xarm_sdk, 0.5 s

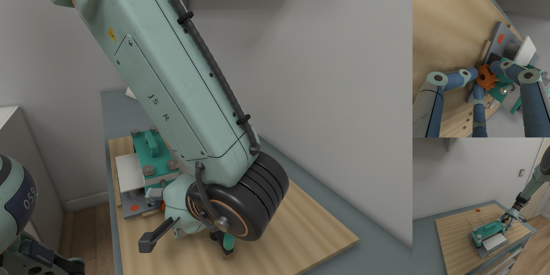R 380 -187 896, -18 70 -69, 14 72 69, 26, tips 0 -15 145, 24 9 147, -22 7 147. Base. Camera 308 -504 1237, 37 79 -49, 91 -41 3
arm.set_servo_cartesian([379.9, -187.4, 895.6, 135.4, -12.8, -178.4])
arm.set_gripper_position(157)
arm.move_thumb(0.0, -14.6, 144.5)
arm.move_index(24.2, 9.3, 146.9)
arm.move_middle(-21.8, 6.8, 146.9)
base.move(0.0, 0.0, 0.0)

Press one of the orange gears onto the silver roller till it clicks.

arm.set_servo_cartesian([380.1, -176.8, 895.6, 135.4, -12.7, -178.5])
arm.set_gripper_position(68)
arm.move_index(11.7, 6.9, 143.1)
arm.move_middle(-9.3, 5.1, 142.9)
base.move(0.2, 0.0, 0.0)
